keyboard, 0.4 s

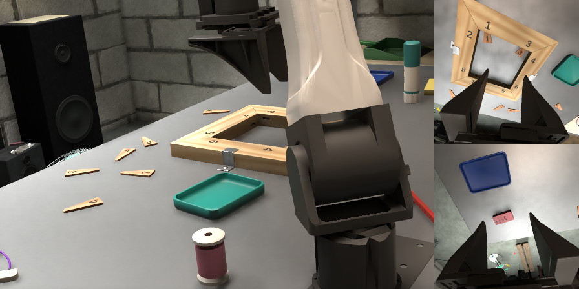R 172 152 1104, 2 100 -3, -61 -1 -79, 75. L 58 182 781, 1 100 0, -44 0 -90, 60. Camera 1079, -3 32 95, 99 10 0

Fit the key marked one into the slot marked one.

L> a3 r3 s2
